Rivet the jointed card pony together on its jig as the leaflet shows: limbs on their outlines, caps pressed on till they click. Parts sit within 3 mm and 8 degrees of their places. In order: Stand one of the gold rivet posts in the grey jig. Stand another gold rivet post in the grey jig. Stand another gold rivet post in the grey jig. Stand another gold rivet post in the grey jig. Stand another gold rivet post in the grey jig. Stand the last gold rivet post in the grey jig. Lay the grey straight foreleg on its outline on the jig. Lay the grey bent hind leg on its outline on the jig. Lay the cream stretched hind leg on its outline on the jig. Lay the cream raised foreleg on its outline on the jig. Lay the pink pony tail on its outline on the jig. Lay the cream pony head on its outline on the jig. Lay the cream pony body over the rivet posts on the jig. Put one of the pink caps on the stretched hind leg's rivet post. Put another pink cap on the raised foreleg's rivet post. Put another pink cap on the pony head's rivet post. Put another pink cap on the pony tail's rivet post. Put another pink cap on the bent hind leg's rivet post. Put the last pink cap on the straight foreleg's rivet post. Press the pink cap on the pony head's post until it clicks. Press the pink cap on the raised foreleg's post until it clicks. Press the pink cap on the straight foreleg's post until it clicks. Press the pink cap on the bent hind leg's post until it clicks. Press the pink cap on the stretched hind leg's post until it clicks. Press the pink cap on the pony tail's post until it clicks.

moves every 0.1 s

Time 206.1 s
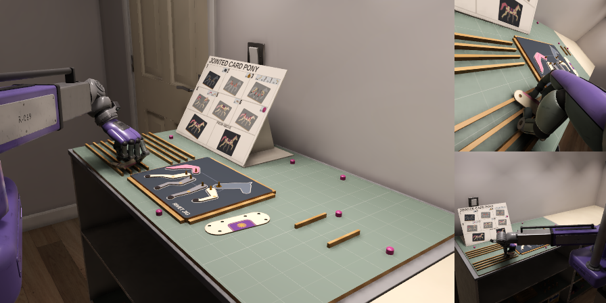C519 R433609538502600498592497460007t518528604i518566605m506534578r492529571l483530563e404556521

R503481498500498500500
R511473495499491500500
R521474491498483500500
R530481487498476500500
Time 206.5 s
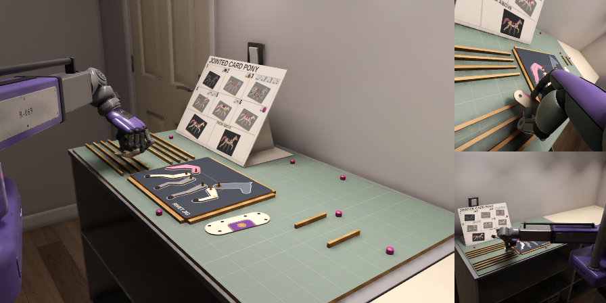C519 R438600536502600497596497473007t518528604i518566605m506534578r492529571l483530563e407549517

R535491484497471500500
R537497482497469500500
R538499481496468499500i501495498m500500499r500500498
R539499481497468499500t499502499m500500498r500500497l501501499
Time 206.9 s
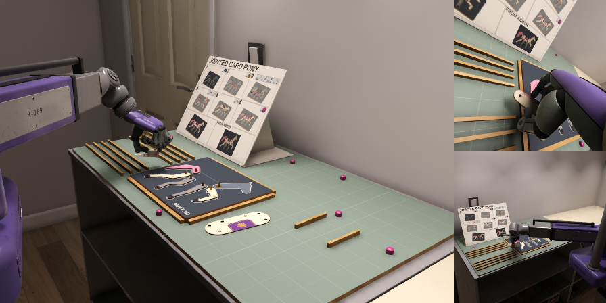C519 R451598530504600493599497512007t518528604i518566605m506534578r492529571l483531563e417547503

R539499480497468498500m500499497
R539499479498468498500m500499497r500500496l501500498
R539500477498468497500i501494497m500499497
R539500476498468497500r500500496l501500499
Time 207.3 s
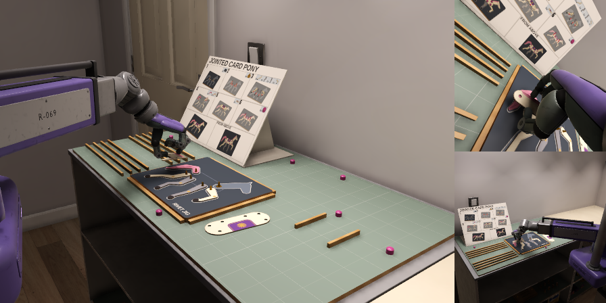C519 R466598522509599492586496552006t518528604i518566605m506533574r492529568l483531560e431547486

R538500475498468497500
R538500474498468497500
R538500473498468497500
R537500472499469497500
